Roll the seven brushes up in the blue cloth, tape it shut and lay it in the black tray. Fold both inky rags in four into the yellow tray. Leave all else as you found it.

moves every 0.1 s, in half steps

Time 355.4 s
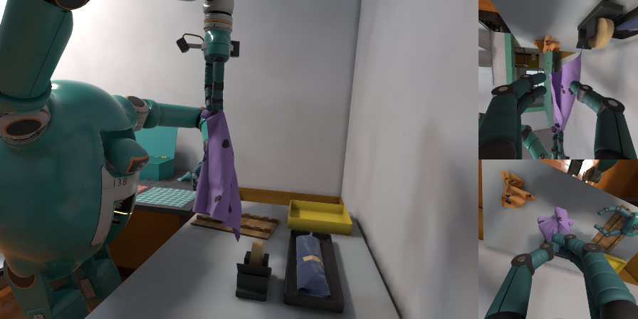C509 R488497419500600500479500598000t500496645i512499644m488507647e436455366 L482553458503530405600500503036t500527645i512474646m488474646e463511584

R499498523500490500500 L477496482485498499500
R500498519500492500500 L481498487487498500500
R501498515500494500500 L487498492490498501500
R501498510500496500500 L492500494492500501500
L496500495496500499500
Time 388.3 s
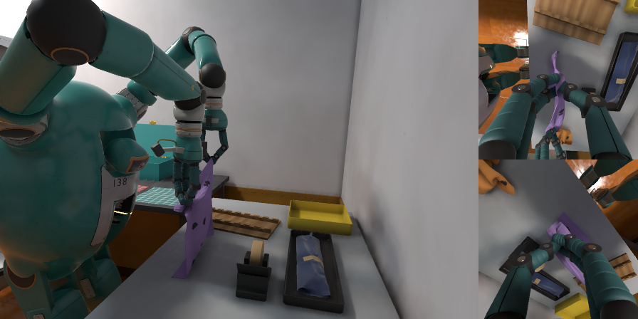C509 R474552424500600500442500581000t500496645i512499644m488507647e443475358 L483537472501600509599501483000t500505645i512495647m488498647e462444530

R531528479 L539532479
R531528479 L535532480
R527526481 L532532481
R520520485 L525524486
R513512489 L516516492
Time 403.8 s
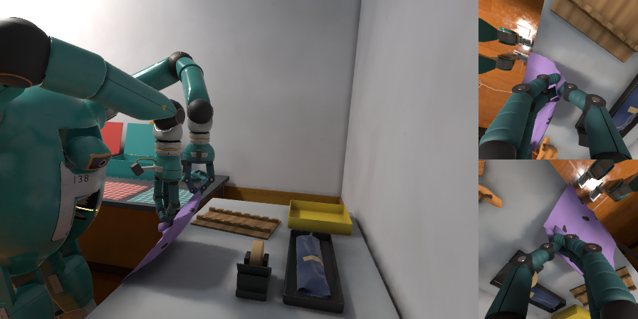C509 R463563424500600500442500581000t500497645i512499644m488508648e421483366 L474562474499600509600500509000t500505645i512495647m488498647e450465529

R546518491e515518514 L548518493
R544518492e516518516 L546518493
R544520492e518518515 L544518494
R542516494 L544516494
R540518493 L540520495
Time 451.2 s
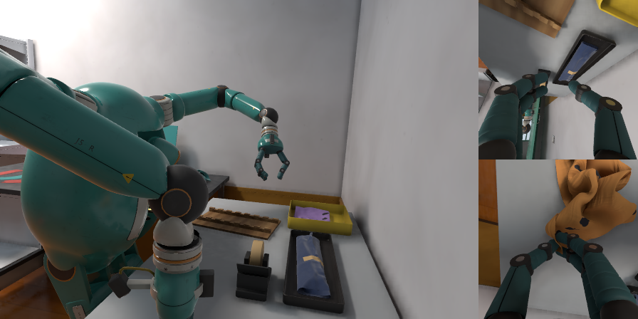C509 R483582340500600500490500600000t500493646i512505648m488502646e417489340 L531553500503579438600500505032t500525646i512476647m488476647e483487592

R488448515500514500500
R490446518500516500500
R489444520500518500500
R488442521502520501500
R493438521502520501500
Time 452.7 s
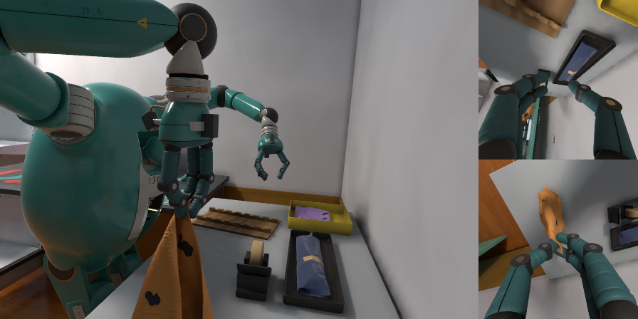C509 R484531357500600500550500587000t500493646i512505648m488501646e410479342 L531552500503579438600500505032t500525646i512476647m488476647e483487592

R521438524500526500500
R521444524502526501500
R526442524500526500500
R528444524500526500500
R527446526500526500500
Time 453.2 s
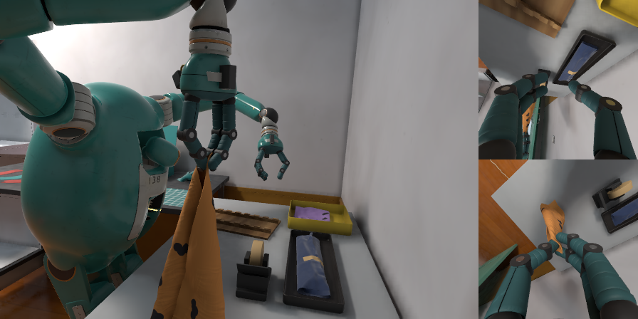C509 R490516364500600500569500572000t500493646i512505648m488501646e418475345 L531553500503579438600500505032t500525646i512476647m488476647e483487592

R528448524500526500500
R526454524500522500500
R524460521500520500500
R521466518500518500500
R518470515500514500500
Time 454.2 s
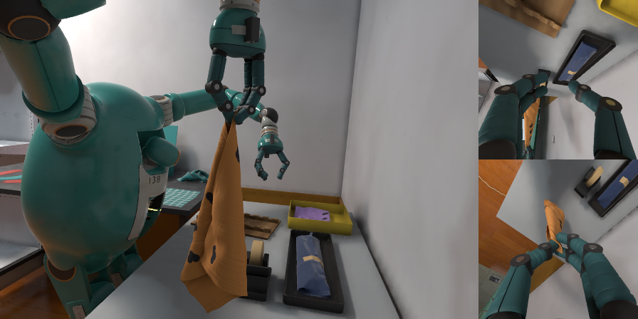C509 R499500371500600500586500551000t500493646i512505648m488501646e432469351 L531553500503579438600500505032t500525646i512476647m488476647e483487592

hold
hold
hold
hold
hold
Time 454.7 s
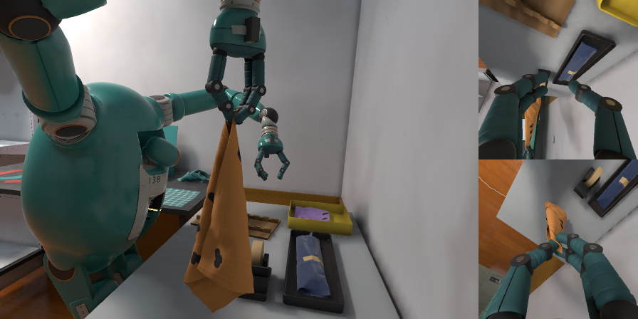C509 R499500372500600500586500551000t500493646i512505648m488501646e432469351 L531553500503579438600500505032t500525646i512476647m488476647e483487592

hold
B498499500
B490497500
B477494500
B464490500
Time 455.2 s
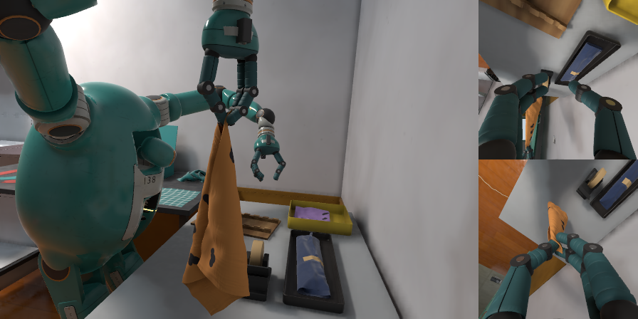C509 R494501371499600500586501551000t500493646i512505648m488501646e428469351 L525553499502579438600501505032t500525646i512476647m488476647e478487592

B453486500
L492496499 B445484500
B442483500
B444484501
B450486501
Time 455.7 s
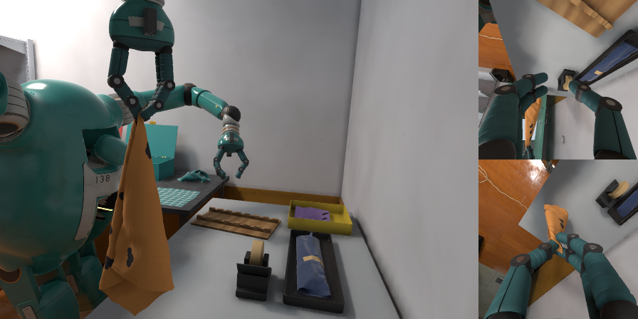C509 R462500368500600500586500551000t500493646i512505648m488501646e398468347 L493552496503579438600500505032t500525646i512476647m488476647e448487588

B459488500
B470491500
B484495500
hold
hold
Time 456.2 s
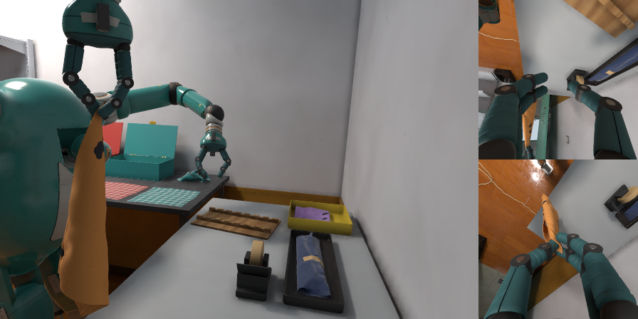C509 R450500366500600500586500551000t500493646i512505648m488501646e384469345 L482552494503579438600500505032t500525646i512476647m488476647e434487587

hold
hold
hold
hold
hold
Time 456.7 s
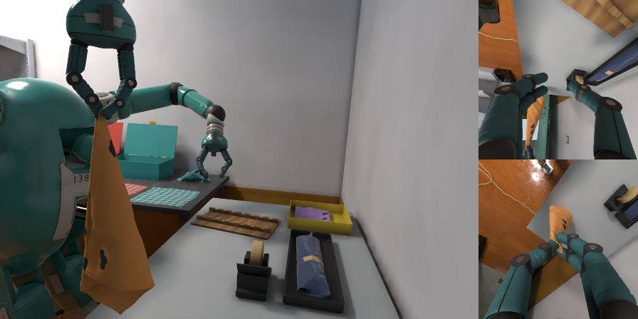C509 R451500366500600500586500551000t500493646i512505648m488501646e384468346 L482552494503579438600500505032t500525646i512476647m488476647e434487587

hold
hold
hold
hold
E498500
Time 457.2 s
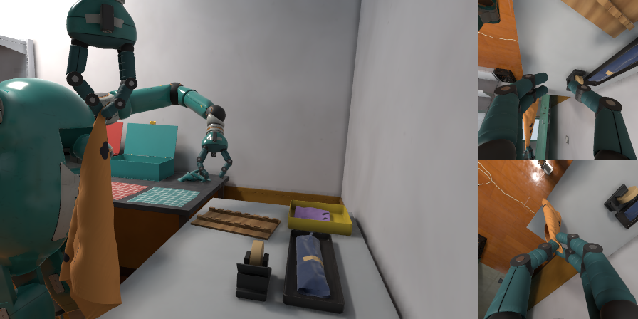C509 R451500366500600500586500551000t500493646i512505648m488501646e384469346 L482552494503579438600500505032t500525646i512476647m488476647e434487587

E482501
E453504
E418506
E390509
E375510
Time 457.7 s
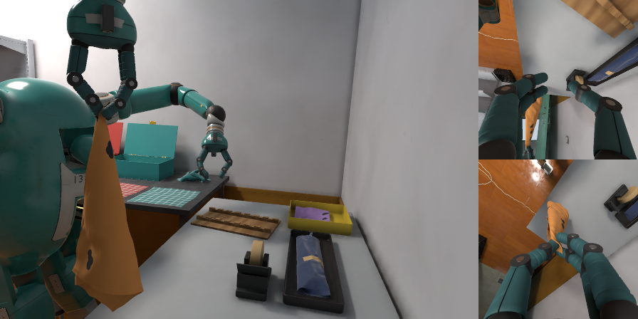C509 R451500366500600500586500551000t500493646i512505648m488501646e384469346 L482552494503579438600500505032t500525646i512476647m488476647e434487587

E378509
E397508
E431505
hold
hold
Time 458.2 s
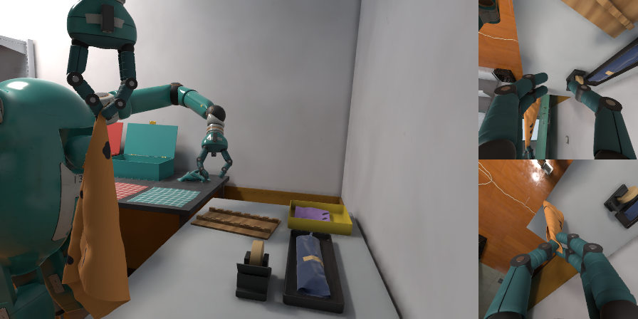C509 R451500366500600500586500551000t500493646i512505648m488501646e384469346 L482552494503579438600500505032t500525646i512476647m488476647e434487587

hold
hold
hold
hold
hold
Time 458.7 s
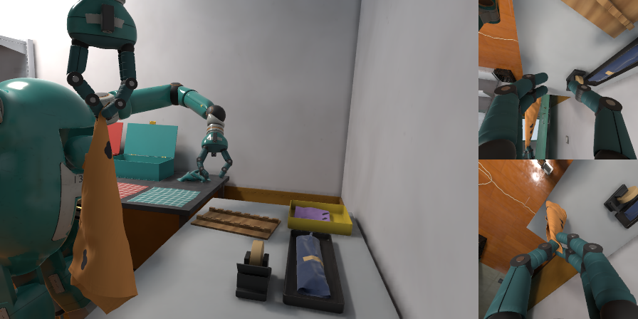C509 R451500366500600500586500551000t500493646i512505648m488501646e384469346 L482553494503579438600500505032t500525646i512476647m488476647e434487587

hold
hold
hold
hold
hold
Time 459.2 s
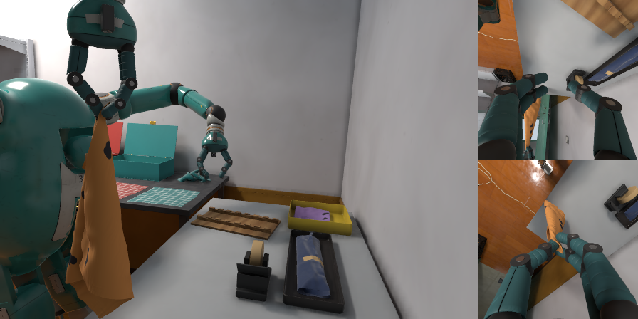C509 R451500366500600500586500551000t500493646i512505648m488501646e384469346 L482553494503579438600500505032t500525646i512476647m488476647e434487587

hold
hold
hold
hold
hold
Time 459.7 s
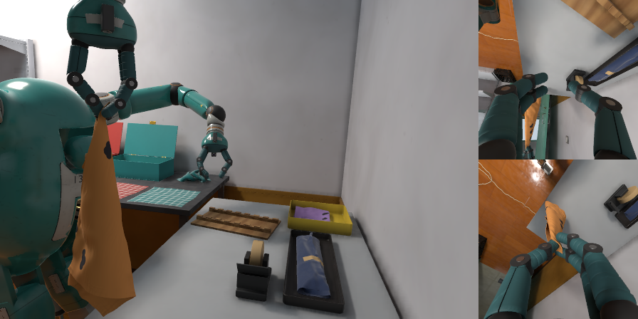C509 R451500366500600500586500551000t500493646i512505648m488501646e384469346 L482553494503579438600500505032t500525646i512476647m488476647e434487587

hold
hold
hold
hold
hold
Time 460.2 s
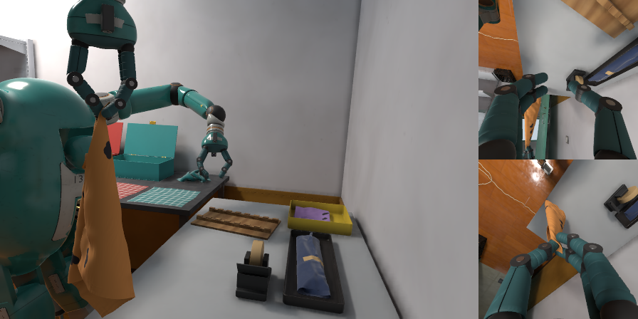C509 R451500366500600500586500551000t500493646i512505648m488501646e384469346 L482553494503579438600500505032t500525646i512476647m488476647e434487587

hold
hold
hold
hold
hold
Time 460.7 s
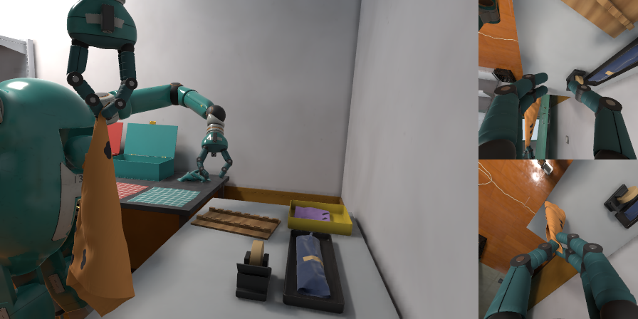C509 R451500366500600500586500551000t500493646i512505648m488501646e384469346 L482553494503579438600500505032t500525646i512476647m488476647e434487587

hold
hold
hold
hold
hold
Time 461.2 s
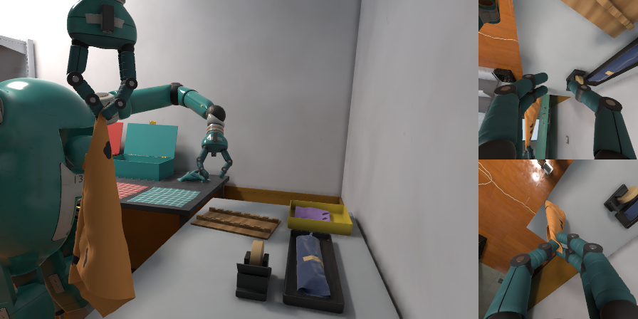C509 R451500366500600500586500551000t500493646i512505648m488501646e384469346 L482553494503579438600500505032t500525646i512476647m488476647e434487587

hold
hold
hold
hold
hold
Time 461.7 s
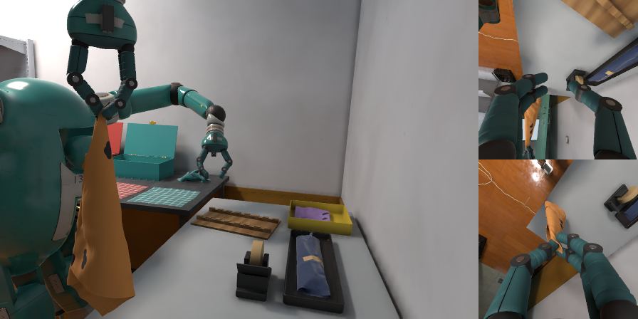C509 R451500366500600500586500551000t500493646i512505648m488501646e384469346 L482553494503579438600500505032t500525646i512476647m488476647e434487587

hold
hold
hold
hold
hold
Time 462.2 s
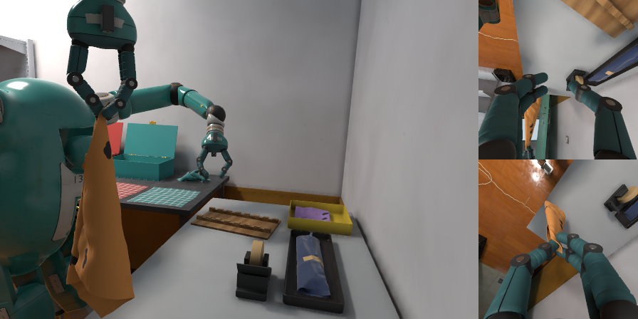C509 R451500366500600500586500551000t500493646i512505648m488501646e384469346 L482553494503579438600500505032t500525646i512476647m488476647e434487587

hold
hold
hold
hold
hold
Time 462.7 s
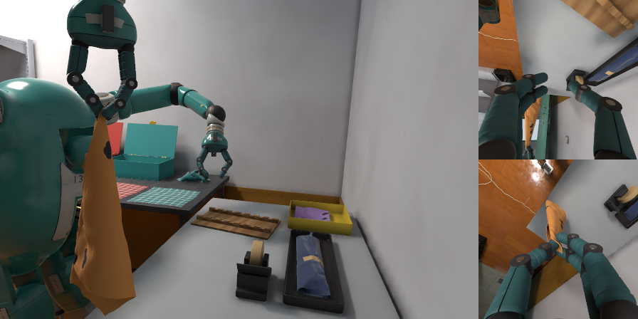C509 R451500366500600500586500551000t500493646i512505648m488501646e384469346 L482553494503579438600500505032t500525646i512476647m488476647e434487587

hold
hold
R501500502500502500500
R501500506500506500500 L497500499497500499500
R503498510500510500500 L494500496497498499500
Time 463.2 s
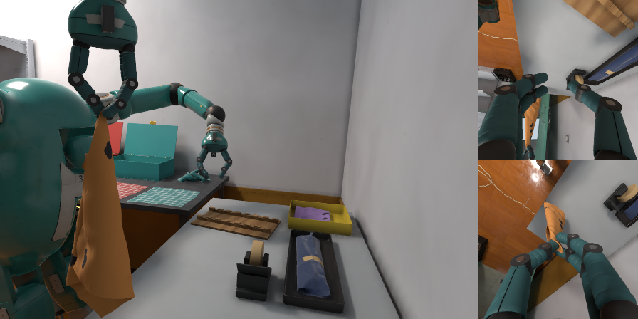C509 R451500367500600500587500549000t500493646i512505648m488501646e384468346 L482553494503578438600500505032t500525646i512476647m488476647e434487587

R503498514500512500500 L494500496496498500500
R505498518500514500500 L493500495496498500500
R506496521500518500500 L490502494495496498500
R506496526500522500500 L487502493493496499500
R508496529500526500500 L487500491491496500500
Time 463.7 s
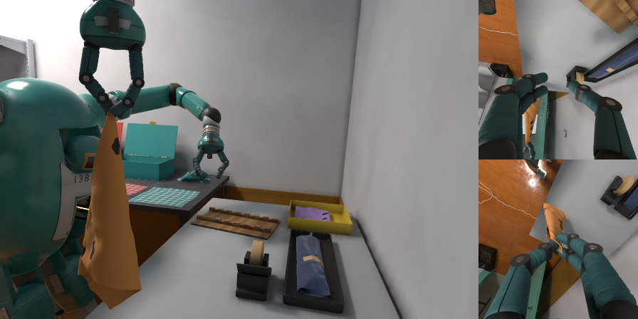C509 R453499373500600500594500533000t500493646i512505648m488501646e387467347 L479553493505575434600500508032t500525646i512476647m488476647e432487589

R508496534500530500500 L486500489490496498500
R510494538500532500500 L483502488489496496500
R509494540500534500500 L481502489487494497500
R510494542500536500500 L480502488488494499500
R510494542500538500500 L480502488488494499500
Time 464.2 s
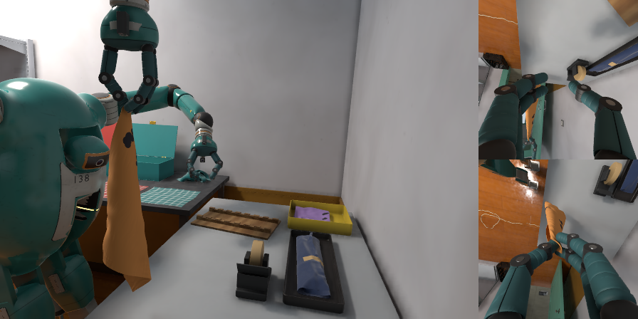C509 R455498383500600500600500502000t500493646i512505648m488500646e392465351 L475553489510567427599499513032t500525646i512476647m488476647e430489591

R512494541500538500500e517482521 L480500488487494497500
R512494541500538500500 L480500488487494497500
R510492542500536500500 L480502488488496499500
R510494542500536500500 L482504487488496499500
R510496542502536499500 L484500486487494497500
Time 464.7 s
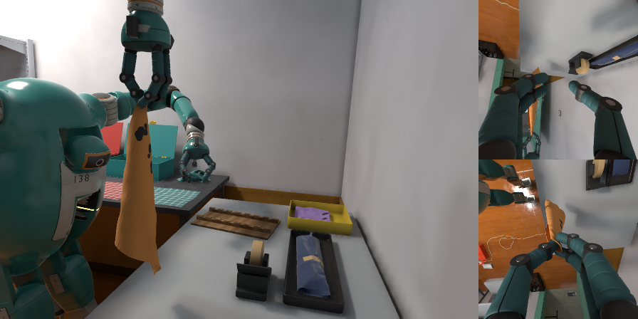C509 R458496395500600500595500468000t500493646i512505648m488500646e397461357 L470553486515559420598499519032t500525646i512476647m488476647e427490593

R510496542502538499500 L482502487487494497500
R512494541500538500500 L482502487487494497500
R512494541500538500500 L484502486487494497500
R510496542500538500500e516482528 L484502486487494497500
R509496540500536500500e514480529 L483504484489494496500
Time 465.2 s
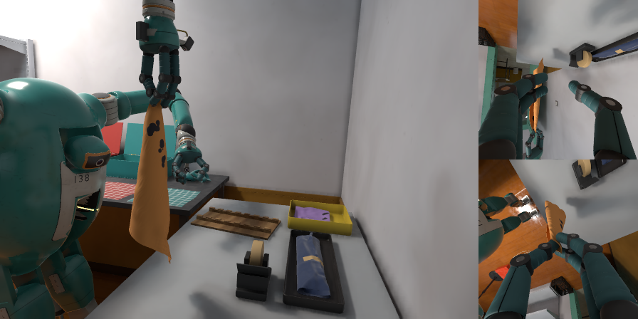C509 R461495406500600500578500437000t500493646i512505648m488500646e402457363 L466553482522549415597500525032t500525646i512476647m488476647e427490593

R509496540500536500500 L483502484489496496500
R509498540500538500500 L486502485489496496500
R511496539500536500500 L487504487490494498500
R511496539500536500500 L486504485489494496500
R509498540500538500500 L486504485489494496500e519500484
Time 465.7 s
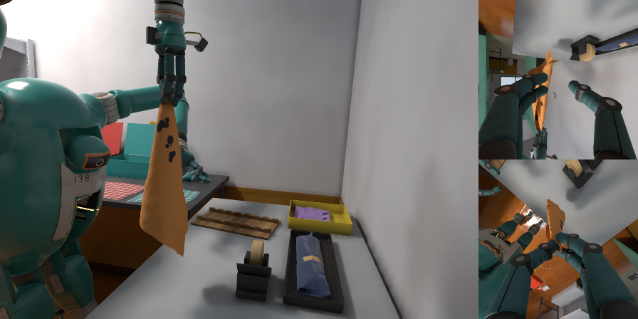C509 R464494417500600500552500415000t500493646i512505648m488500646e406453371 L462554478528540412595499530032t500525646i512476647m488476647e431487589

R510498542500538500500 L487504487489494496500e519502484
R509496540500536500500 L487504487489494496500e518510487
R508496538500536500500 L487504487490496498500
R510498538500534500500 L487504487490496498500
R508498534500530500500 L489502488492494497500
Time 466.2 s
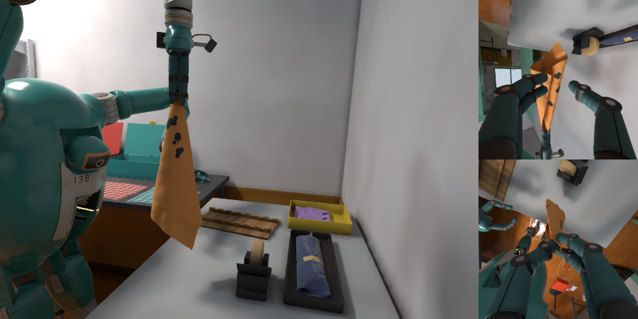C509 R466493428500600500521500402000t500493646i512505648m488500646e410451379 L458555475533531411594500535032t500525646i512476647m488476647e436490586

R506498530500528500500e505488527 L490504489492494497500
R506498526500524500500e505488527 L491502491492496497500
R506496521499520498500 L492502493495498498500
R505500518500516500500 L494502492496498500500
R505500513500514500500 L495502494497498499500
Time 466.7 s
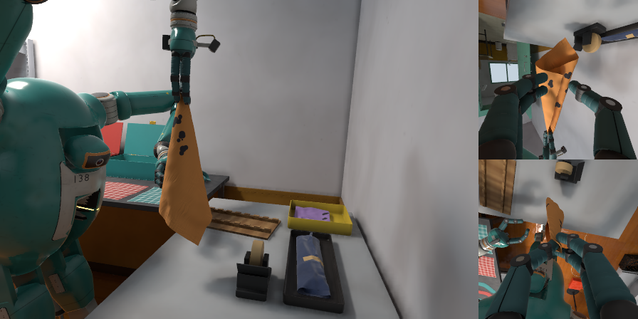C509 R468493434500600500502500400000t500493646i512505648m488500646e412448386 L456555472537525410593500538032t500525646i512476647m488476647e439493583

R503500510500510500500 L496502496497498499500
R502498508500506500500
L499500498
hold
hold
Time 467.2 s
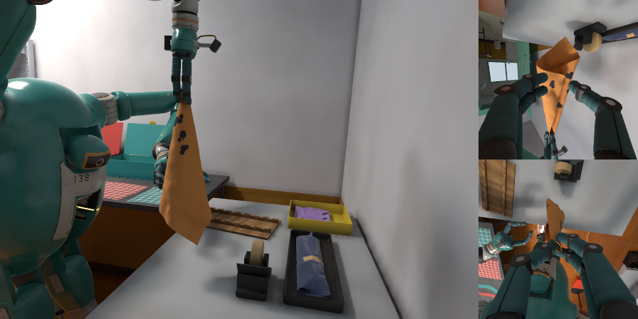C509 R468493435500600500498500400000t500493646i512505648m488500645e412448387 L456556472537525410592500538032t500525646i512476647m488476647e440494583

hold
hold
hold
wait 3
Lt500499500m500501500
R500500500500496500500 L502498499t500495498i500504499m500504499
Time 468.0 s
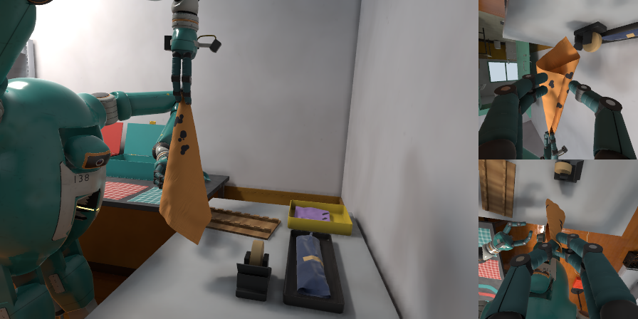C509 R468493435500600500498500400000t500493646i512505648m488500645e412448387 L456556472537525410592500538032t500525646i512476647m488476647e440494583

R502500499500492500500 L502498499499502498500t500497500i500503500m500503500
R504500498500490500500 L504498498t500494498i500505499m500505499
R504500500500486500500 L505500497500502500500t500501500i500499500m500501500
R504500500502484499500 L504498496500504500500t500501500i500500501
R506500499502480499500 L504498496500504500500t500502501
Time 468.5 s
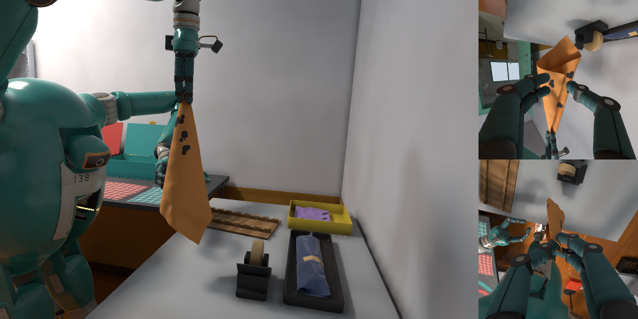C509 R469493435500600500509500400000t500493646i512505648m488500646e413449387 L457555471535524410593500536025t500521645i512479646m488480646e440494583

R505500497500476500500 L507498496500504500500
R507500496500474500500 L509498495498506501500
R508500498500472500500 L509498495498506501500i500500499
R510500497500468500500 L510496493499506498500
R510500497500466500500 L510496493499508498500
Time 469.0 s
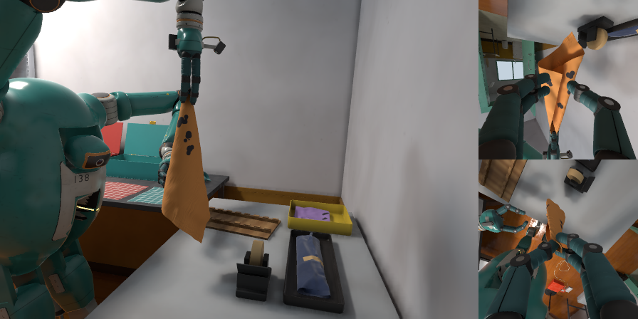C509 R471493434500600500534500406000t500493646i512505648m488501646e415451387 L459554469531523408595500532026t500522645i512479646m488480646e440494583

R509500495500466500500e506504504 L510498493498508501500
R510500497500466500500e504504503 L510496493498506501500
R510500497500466500500e506506504 L511496495499506498500
R508500498500466500500 L510494493499506498500
R510500497500468500500 L510498493500506500500
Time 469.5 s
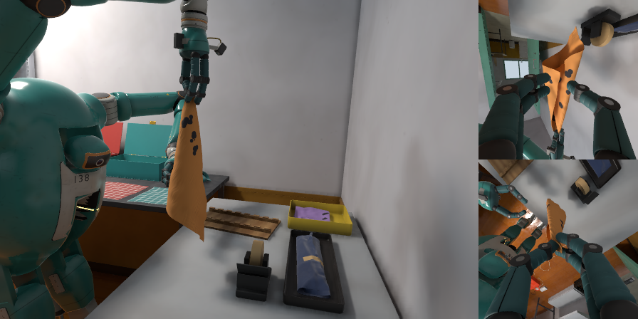C509 R474493433500600500562500422000t500493646i512505648m488501646e417453388 L462553467525522406597500525026t500522645i512479646m488480646e440495583

R510500497500470500500 L509500495500506500500
R507500496500472500500 L509498495500506500500
R505500497500476500500 L507498496500504500500
R506500499500480500500 L506498495500504500500
R506500499500482500500 L504498496500504500500
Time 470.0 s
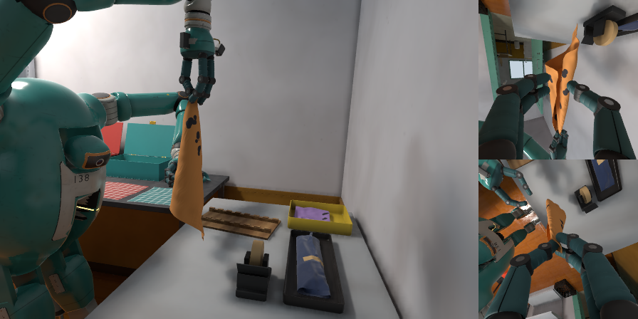C509 R476493433500600500579500439000t500493646i512504648m488501646e419455389 L464553466520522404598500521026t500522645i512479646m488480646e441496582

R504500498500484500500 L504498496
R502500499500488500500 L504498498497502499500
R502500499500492500500 L504498498
R502500499500494500500 L502500499500502500500
hold
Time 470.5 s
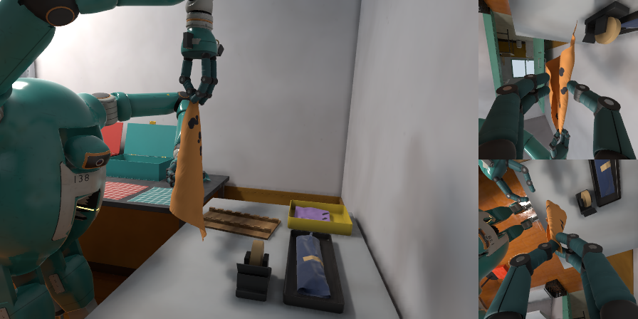C509 R476493432500600500585500448000t500493646i512504648m488501646e420456389 L464552465518521404598500519026t500522645i512479646m488480646e441496581

hold
hold
hold
hold
hold
